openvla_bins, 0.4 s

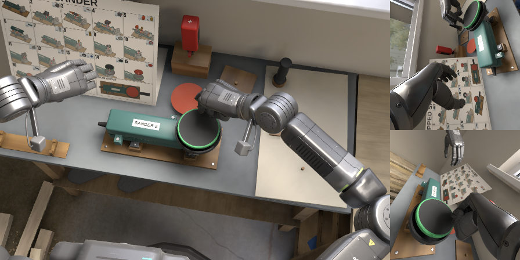R 22 -47 1083, -30 18 94, -82 -56 -15, 0, tips 21 44 80, 16 52 126, 6 43 75, -10 40 66, -22 39 59. L -285 -102 1026, -18 -13 98, -94 32 -13, 63, tips 15 -8 124, 21 -86 126, 4 -86 126, -12 -86 121, -28 -88 109. Base. Camera 1143, 0 -36 -93

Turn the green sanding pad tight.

143 163 115 128 128 128 0 128 128 128 128 126 127 128 128 128 128 128 128 128 128 128 129 128 128 128 128 128 168 128 128 128 128 128 128 128 128 128 128 128 128 128 128 128 128 128 128
